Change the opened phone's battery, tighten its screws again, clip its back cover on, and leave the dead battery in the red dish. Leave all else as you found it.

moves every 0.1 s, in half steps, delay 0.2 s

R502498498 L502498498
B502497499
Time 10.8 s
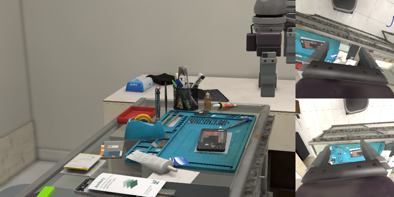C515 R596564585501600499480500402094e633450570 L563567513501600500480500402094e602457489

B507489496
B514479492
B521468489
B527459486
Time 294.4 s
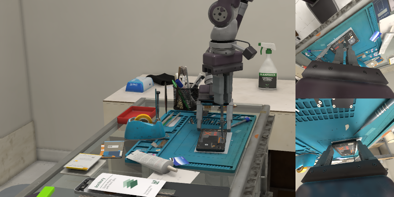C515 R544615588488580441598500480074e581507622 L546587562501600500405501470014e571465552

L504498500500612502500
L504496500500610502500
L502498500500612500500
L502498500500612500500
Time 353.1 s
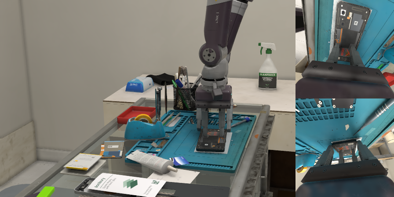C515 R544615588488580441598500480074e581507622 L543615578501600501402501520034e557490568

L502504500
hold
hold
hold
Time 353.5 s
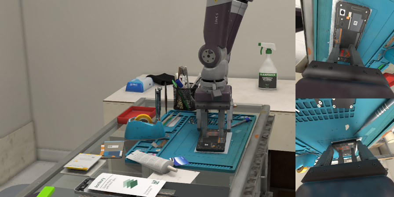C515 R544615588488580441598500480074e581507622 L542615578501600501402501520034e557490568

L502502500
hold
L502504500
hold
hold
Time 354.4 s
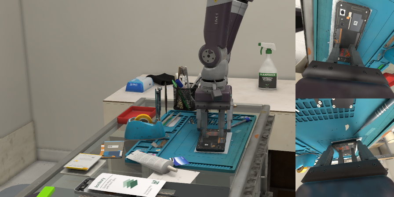C515 R544615588488580441598500480074e581507622 L542615578501600501402500520031e557490568

hold
L502500500500500500497
hold
L502500500500500500497
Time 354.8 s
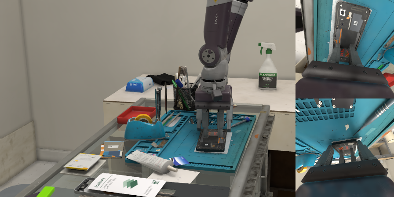C515 R544615588488580441598500480074e581507622 L542615578501600501402500520026e557490569

hold
hold
hold
hold
L502498500
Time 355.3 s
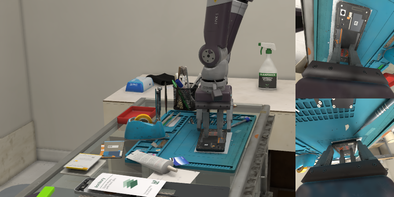C515 R544615588488580441598500480074e581507622 L542615578501600501402500520025e557490569

hold
L502498500
hold
L502496500
L504496500
hold
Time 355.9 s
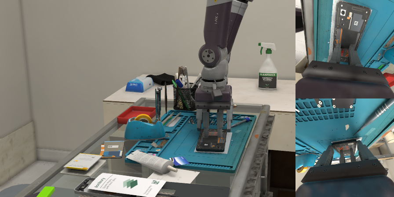C515 R544615588488580441598500480074e581507622 L542615578501600501402501520025e557490569

L504498498
L502496498
hold
hold
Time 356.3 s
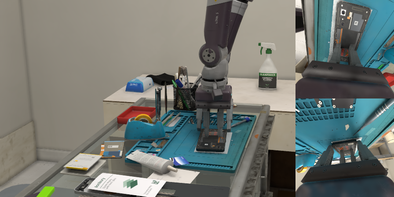C515 R544615588488580441598500480074e581507622 L543615578501600501402501520025e557490568

L502498500500500500497
L502496500
L502496500500500500497
hold
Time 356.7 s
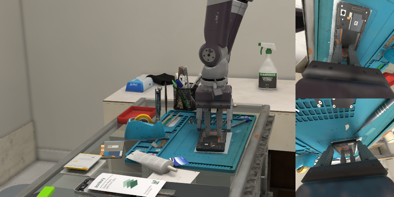C515 R544615588488580441598500480074e581507622 L543615578501600501402501520020e557490568

L502498500500500500497
L502498500500500500517
hold
hold
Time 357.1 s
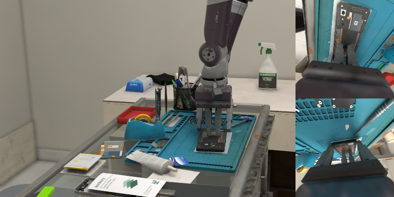C515 R544615588488580441598500480074e581507622 L543614578501600501402501520014e557490568

hold
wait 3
L502502500498500502500
L502504500
L504504500
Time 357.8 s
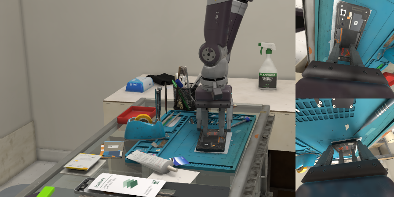C515 R544615588488580441598500480074e581507622 L543614578501600500402501520034e557490569

L504502498
L502502498
hold
hold
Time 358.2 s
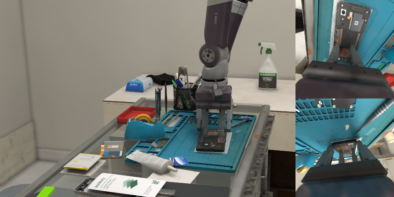C515 R544615588488580441598500480074e581507622 L543615578500600500402500520034e557490569

L502500500500500500497
hold
L502500500500500500497
hold
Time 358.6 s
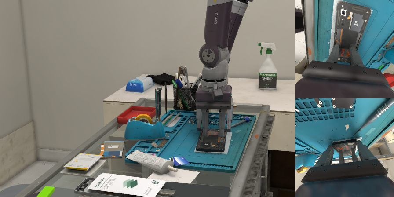C515 R544615588488580441598500480074e581507622 L543615578500600500402500520031e557490569

L502500498500500500497
hold
L502500500500500500497
hold
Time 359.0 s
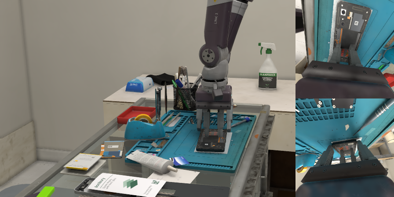C515 R544615588488580441598500480074e581507622 L543615578500600500402500520026e557490569

L502500500500500500497
L502498500
hold
L502498500500500500497
L502496500
hold
L502496498
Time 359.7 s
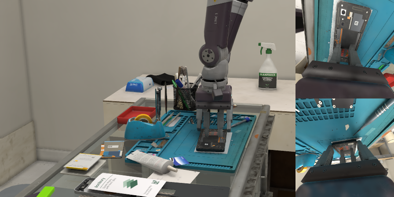C515 R544615588488580441598500480074e581507622 L543615578501600500402501520025e557490569

L502496498
L502494500
L502494500
L502494500
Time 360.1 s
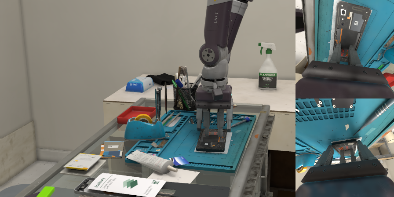C515 R544615588488580441598500480074e581507622 L543615578501600500402501520025e557490569

L502492500
L502492500
L502490500
L502490500
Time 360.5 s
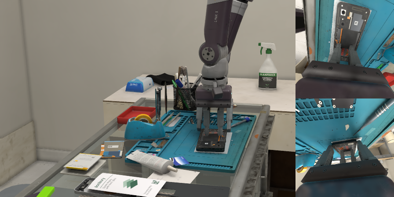C515 R544615588488580441598500480074e581507622 L543614578501600500402501520025e557489569

L502490500
L502492500
hold
hold
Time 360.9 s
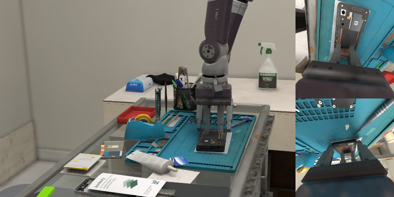C515 R544615588488580441598500480074e581507622 L543612578500600500402500520025e558487568

hold
L488496497500502500500
L473494493498506502500
L459496488498508502500
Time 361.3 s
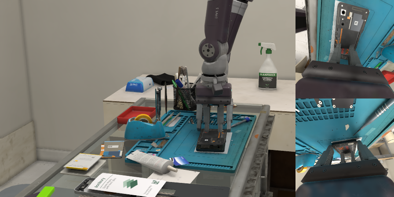C515 R544615588488580441598500480074e581507622 L542612578501600500402501521025e558487568

L453500487498510502500
L449502487498510502500
L449502487498510504500
L451502489498510504500
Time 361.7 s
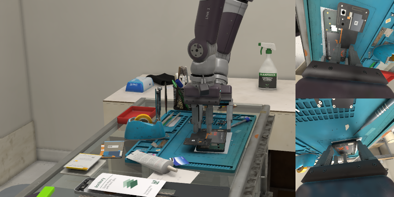C515 R544615588488580441598500480074e581507622 L531612575500600498404500528025e554489565

L457506489498510504500
L473514493498506502500
L488518497
L500518500
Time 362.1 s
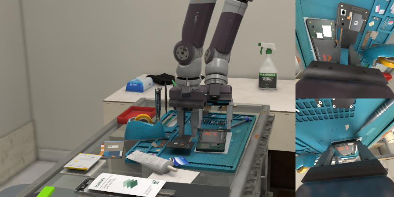C515 R544615588488580441598500480074e581506622 L523614573498600497406499533025e550493563

L502516500
L502510500
L502506500
hold
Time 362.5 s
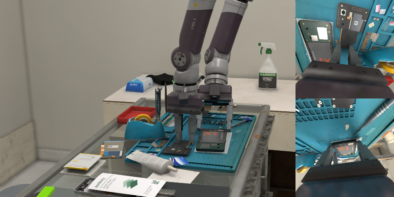C515 R544615588488580441598500480074e581506622 L522617573498600497406499533025e549496563

hold
hold
R502498500500500500520 L504498500500500500508
hold
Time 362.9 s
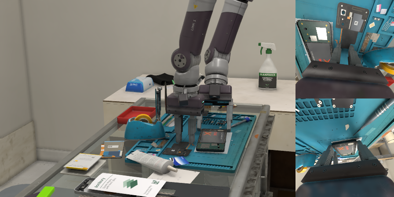C515 R544615588488580441598500480074e581506622 L522618573498600497406499533025e549497563

hold
hold
R504490504 L502492500
R505474511 L502482500
R505460515502496502500 L504464498502500500500
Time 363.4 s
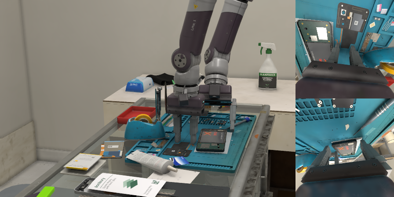C515 R544615588488580441598500480094e582506622 L523618573498600497406499533033e549496563

R506456517505490507500 L507444493506498499500
R505464513511482511500 L516446486517498496540
R502480504517476514500 L525468474525496493540
R498494496519472514500 L528490467531494491540
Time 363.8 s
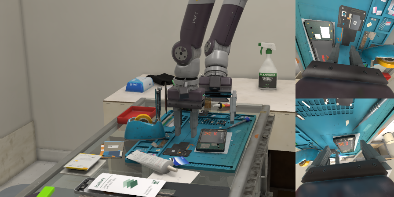C515 R544607591488581443599504484094e584498624 L523609573499600500406499533033e551488559

R497498494519470514500 L528494463533492491528
R496496496517470514500 L528492465535492492500
R498496496517470514500 L530492467535494490500
R500496498517472512500 L531492469533494489500
